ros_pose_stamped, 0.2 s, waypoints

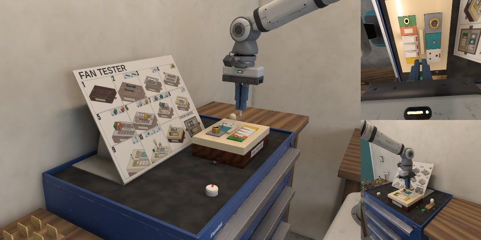R 486 -26 134, 0 0 -100, 100 9 0, 5. Camera 48 828 389, 59 -75 -30, -79 -62 1
pose: {position: {x: 0.4863, y: -0.0265, z: 0.1342}, orientation: {x: -0.673, y: -0.739, z: 0.001, w: 0.000}}
gripper: {position: 0.0053}

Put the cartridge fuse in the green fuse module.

pose: {position: {x: 0.4630, y: 0.0325, z: 0.1330}, orientation: {x: -0.673, y: -0.739, z: -0.001, w: 0.004}}
gripper: {position: 0.0064}
